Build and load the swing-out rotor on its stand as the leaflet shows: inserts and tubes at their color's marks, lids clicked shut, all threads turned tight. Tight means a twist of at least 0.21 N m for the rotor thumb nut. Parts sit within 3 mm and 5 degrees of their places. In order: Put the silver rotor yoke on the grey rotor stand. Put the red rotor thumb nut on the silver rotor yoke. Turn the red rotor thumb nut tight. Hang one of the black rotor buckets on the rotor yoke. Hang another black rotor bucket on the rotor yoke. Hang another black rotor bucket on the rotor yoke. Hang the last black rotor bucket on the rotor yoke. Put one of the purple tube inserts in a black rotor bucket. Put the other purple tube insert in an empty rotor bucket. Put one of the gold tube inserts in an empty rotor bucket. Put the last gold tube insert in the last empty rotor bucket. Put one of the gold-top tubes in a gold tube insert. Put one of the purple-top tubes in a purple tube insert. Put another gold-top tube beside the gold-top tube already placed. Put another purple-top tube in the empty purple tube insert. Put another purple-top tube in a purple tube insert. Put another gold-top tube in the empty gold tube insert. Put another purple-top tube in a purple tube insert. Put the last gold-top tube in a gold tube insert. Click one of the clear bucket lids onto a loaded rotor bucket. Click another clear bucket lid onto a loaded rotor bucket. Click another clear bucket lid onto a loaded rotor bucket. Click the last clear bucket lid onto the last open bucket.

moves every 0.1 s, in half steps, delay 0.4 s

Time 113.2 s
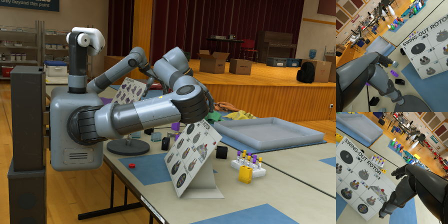C513 R534565565500600500594500533096t517487622i529606624m506607625r482607621e521543468 L491571656500600500406500466096t517513622i529394623m506393625r482393621e398580655

hold
R509500495
R522504489500498500500
R546508475500496500500
R572512457500496500500
R588516438500492500500
R599518420500490500500
R598520406500488500500e472520421
R593522398500486500500e464516421
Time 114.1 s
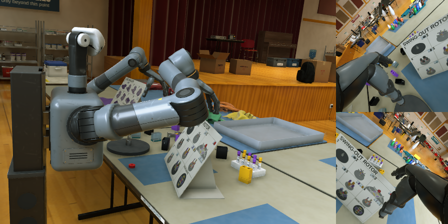C513 R543567560500600500593500536096t517487622i529606623m506607625r482607621e520545462 L491571657500600500406500466096t517513622i529394623m506393625r482393621e398580655

R582522392500486500500e459514424
R574522386502484499500e455510429
R563524380502484499500e451506434
R557526373500484500500
R545524373500484500500
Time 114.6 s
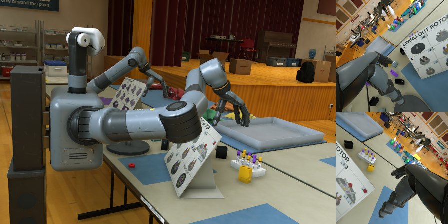C513 R567572537500600500589500546096t517487622i529606623m506607625r482607621e515550446 L491571656500600500406500466096t517513622i529394623m506393625r482393621e398581655

R535524372500482500500
R526524368500482500500
R516524364498484501500
R503524365498484501500
R491526365498484501500
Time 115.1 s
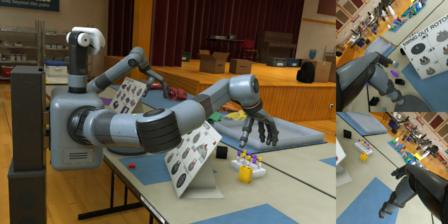C513 R583579500500600501580499560096t517487622i529606623m506607625r482607621e498552426 L491571656500600500406500466096t517513622i529394623m506393625r482393621e398580655

R480526365500484500500
R466526369500486500500
R453524374498488501500
R443522385498488501500
R441520405498490501500e449480493
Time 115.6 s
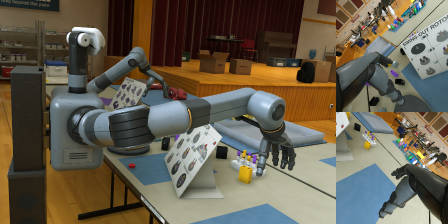C513 R584585467500600501570500571096t517487622i529606623m506607625r482607621e486548419 L491571656500600500406500466096t517513622i529394623m506393625r482393621e398580654

R445516428498494501500
R458512453501496502500
R473508470501496502500
R486504485
R495502496498500501500
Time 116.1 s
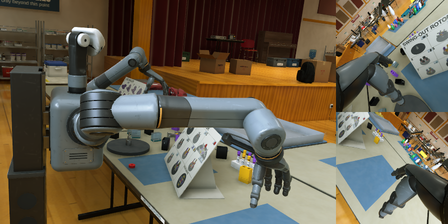C513 R570592436501600500563499578096t517487622i529606623m506607625r482607621e470540416 L491571656500600500406500466096t517513622i529394623m506393625r482393621e398581655

hold
hold
R500500500
R500496500 L500496500
R500486500e500486500 L500486500e500486500
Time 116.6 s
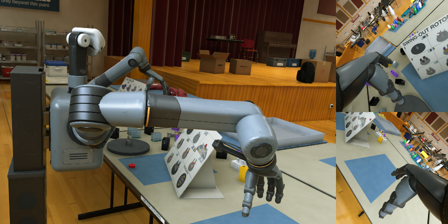C513 R565593431500600500561500579096t517487622i529606623m506607625r482607621e465538416 L491571656500600501406500466096t517513622i529394623m506393625r482393621e398581655

R500472500e500470500 L500472500e500472500
R499460498e500460500 L500460500e500460500
R499452498e500460500 L497452499e501454502
R500452500e500462500 L499450498e501454502
R500460500e500462500 L500458500e500460500
R500462500e500462500 L501464502e500464500
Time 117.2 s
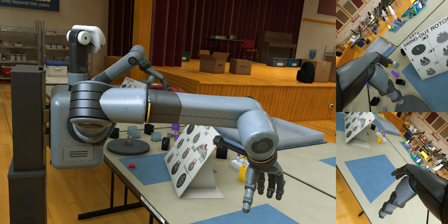C513 R565589431500600500561500579096t517487622i529606623m506607625r482607621e465533416 L491567656500600500406500466096t517513622i529394623m506393625r482393621e398575655

R500460500e500462500 L500462500e500462500
R498464501e500462500 L500464500e500464500
R498464501e500462500 L500464500e500464500
R500462500e502462499 L500462500e500462500
R500460500e502460499 L500460500e500460500
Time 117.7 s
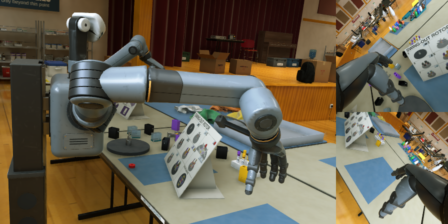C513 R565578431500600500561500579096t517487622i529606623m506607625r482607621e465525416 L491556656500600501406500466096t517513622i529394623m506393625r482393621e399566655

R500460500e502460499 L500460500e499460498
R500458500e500458500 L500460500e500458500
R500460500e501458502 L498460501e500460500
R500468500e500462500 L498468501e497466499
R500480500e502470499 L500480500e496478498
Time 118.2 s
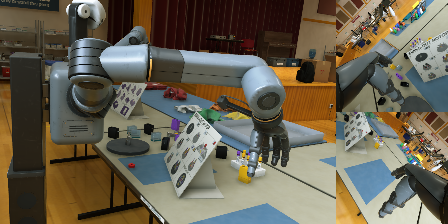C513 R565566431500600500561500579096t517487622i529606623m506607625r482607621e465512416 L491544656500600500406500466096t517513622i529394623m506393625r482393621e399553655

hold
hold
hold
hold
hold
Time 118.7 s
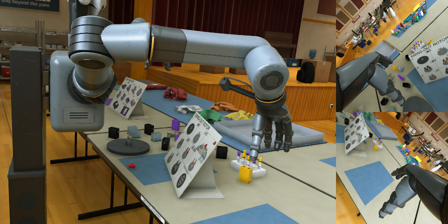C513 R565558431500600500561500579096t517487622i529606623m506607625r482607621e465503416 L491536656500600500406500466096t517513622i529394623m506393625r482393621e398545655

B500500502
B500500508
B500500519
R501500502 L498500501 B500500531
R500500504 B500500543
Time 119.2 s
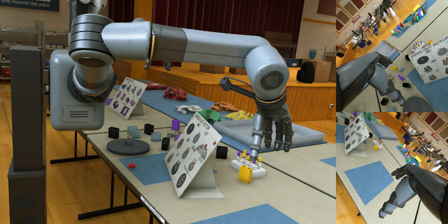C513 R565558431500600500561500579096t517487622i529606623m506607625r482607621e465504416 L491536656500600500406500466096t517513622i529394623m506393625r482393621e398546655

R499498505 L498500504 B500500551
R500498504 L498500504 B500500559
B500500565
L497500499 B500500572
R498500501 B500500575
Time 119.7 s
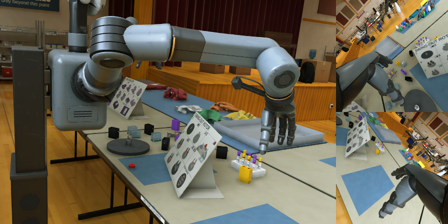C513 R574558447500600500553500585096t517487622i529606623m506607625r482607621e474504421 L477536664500600501410500457096t517513622i529394623m506393625r482393621e387546653

B500500578
R498498501 B500500579
B500500579
B500500576
B500500573
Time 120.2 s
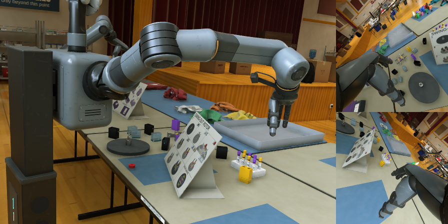C513 R589558491500600500529500596096t517487622i529606623m506607625r482607621e498504439 L439536675500600501424500435096t517513622i529394623m506393625r482393621e356546642

B500500568
B500500560
B500500551
R501500497 L502498499 B500500541
B500500531
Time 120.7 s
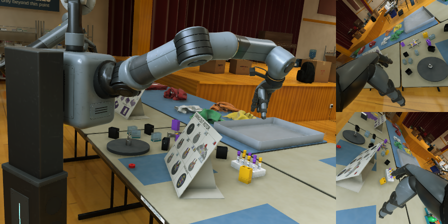C513 R591558543500600500500500600096t517487622i529606623m506607625r482607621e520504467 L395536676500600500446500416096t517513622i529394623m506393625r482393621e325546620

R502500496 B500500521
R502500496 L503500501 B500500510
R502500496 L503500501 B503500498
B509500485
B516500471
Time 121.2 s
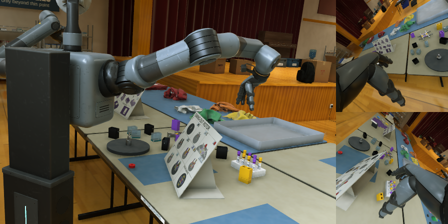C513 R585558572500600500483500599096t517487622i529606623m506607625r482607621e529504489 L370536671500600500461500408096t517513622i529394623m506393625r482393621e308546601

R504504502 L508502505 B523499457
L509502507 B530498446
B536498438
R504502500 L505500501 B540498434
B543497429
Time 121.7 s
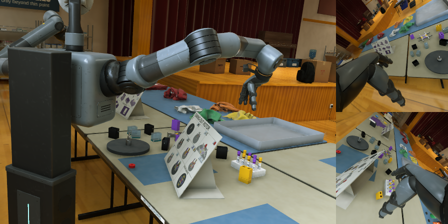C513 R591558565500600500490500600096t517487622i529606623m506607625r482607621e529503486 L383536679500600501455501411096t517513622i529394623m506393625r482393621e317546614

B544497424
B544497424
L503498498 B543497429
B540497434
B536498440
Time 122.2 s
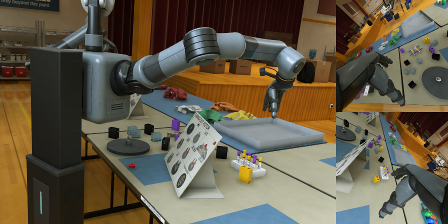C513 R606558537500600500516500599096t517487622i529606623m506607625r482607621e526503477 L435537701500600500433500426096t517513622i529394623m506393625r482393621e354545655

B530498450
B524499461
L493498500 B518499471
R497498502 L493498500 B510499485
R498498504 L493500500
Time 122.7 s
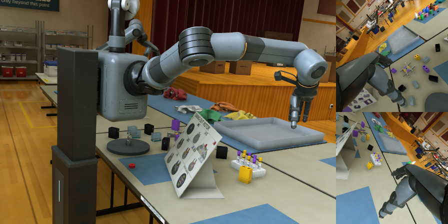C513 R614559510500600500538500592096t517487622i529606623m506607625r482607621e521503470 L485537709500600500418500443096t517513622i529394623m506393625r482393621e391545681

hold
R495496499 L493498500
hold
hold
hold
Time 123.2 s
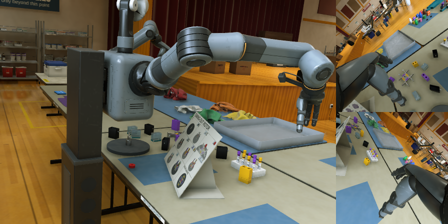C513 R615558502500600500545500590096t517487622i529606623m506607625r482607621e520504468 L500537709500600500414500449096t517513622i529394623m506393625r482393621e408545689

hold
hold
hold
hold
B500500500
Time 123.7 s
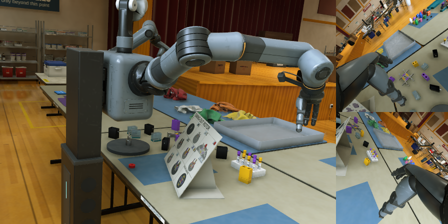C513 R615558502500600500545500590096t517487622i529606623m506607625r482607621e520503468 L500536709500600500414500449096t517513622i529394623m506393625r482393621e408546689

Lr501507501
Lr503532498
Lr505561475
Lr504556450
Lr502531454
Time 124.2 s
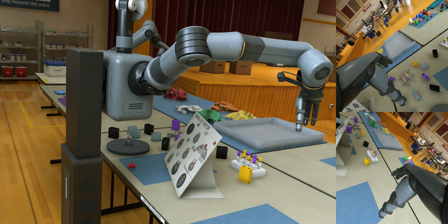C513 R615558501500600500545500589096t517487622i529606623m506607625r482607621e520503468 L500536709500600501414500449096t517513622i529394623m506393625r482393621e408546689

Lr500507474
Lr500502492
Lr500500495
L501506502t500495501i500504501m500505500r500499496
L506518506
